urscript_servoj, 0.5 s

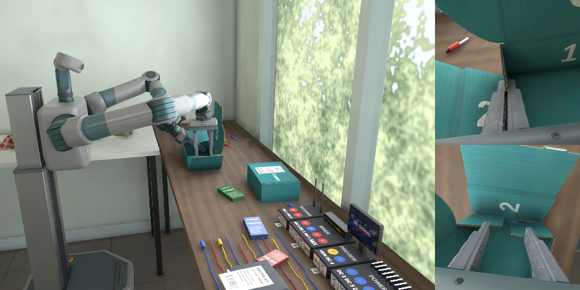R joints 107 23 -103 86 -74 85 -29, 661 -105 89, 0 0 -100, -100 3 0, 58. L joints 110 27 -127 121 35 -68 114, 697 123 32, 79 -2 -62, -2 -100 0, 2. Torso joints 598. Base. Camera 388 -1771 655, 19 94 -30, 98 -20 -1
servoj([1.8743, 0.4070, -1.8007, 1.4928, -1.2903, 1.4858, -0.5001]) # right
rq_move(140) # right
servoj([1.9231, 0.4762, -2.2084, 2.1161, 0.6068, -1.1912, 1.9918]) # left
rq_move(250) # left
set_torso([0.598])
set_base([0.000, 0.000, 0.0000])

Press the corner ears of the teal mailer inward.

servoj([1.8639, 0.4058, -1.8062, 1.4940, -1.2963, 1.4790, -0.5052]) # right
rq_move(139) # right
servoj([1.9220, 0.4714, -2.2074, 2.1118, 0.6116, -1.1945, 1.9928]) # left
rq_move(236) # left
set_base([0.000, 0.000, -0.0002])
